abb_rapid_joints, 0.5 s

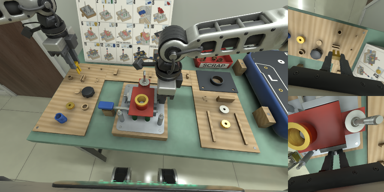R joints 93 25 -104 111 -92 78 0, 366 -56 62, 0 -1 -100, 100 -6 0, 17. L joints 96 50 -103 85 -85 82 -59, 502 290 95, 0 -1 -100, 100 -6 0, 23. Torso joints 380. Base. Head 2 55. Camera 112 1 435, 57 2 -82, 3 -100 0
T_ROB_R: MoveAbsJ [93.2,25.3,-104.2,111.4,-92.0,77.6,-0.4], vmax, fine, tool0;
T_ROB_R: g_MoveTo 16.7;
T_ROB_L: MoveAbsJ [96.0,49.8,-103.3,85.1,-84.7,81.6,-59.1], vmax, fine, tool0;
T_ROB_L: g_MoveTo 23.0;
Set_torso [380.5];
Set_base [0.0,0.0,0.0];
Set_head [1.6,55.0];

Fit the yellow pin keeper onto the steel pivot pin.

T_ROB_R: MoveAbsJ [93.1,25.7,-104.1,111.7,-92.0,77.2,-1.1], vmax, fine, tool0;
T_ROB_R: g_MoveTo 29.7;
T_ROB_L: g_MoveTo 0.2;
Set_base [0.0,0.1,0.0];
Set_head [1.7,54.9];
